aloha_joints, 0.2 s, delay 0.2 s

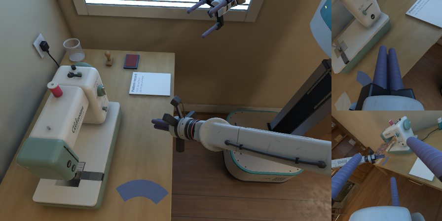R joints 132 5 -2 131 -85 102 139, 570 -86 324, 67 74 -7, 74 -65 16, 116. L joints 95 64 53 97 41 2 38, 725 302 158, 70 -44 -56, -60 -79 -13, 8. Torso joints 804. Camera 689 676 775, 1 -57 -82, -100 -4 2
[1.656, 1.110, 0.923, 1.693, 0.710, 0.027, 0.664, 0.07, 2.298, 0.093, -0.039, 2.287, -1.483, 1.773, 2.419, 1.00, 0.804]

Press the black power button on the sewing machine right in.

[1.595, 0.813, 0.971, 1.476, 0.656, 0.266, 0.720, 0.00, 2.286, 0.096, -0.037, 2.283, -1.486, 1.777, 2.409, 1.00, 0.808]
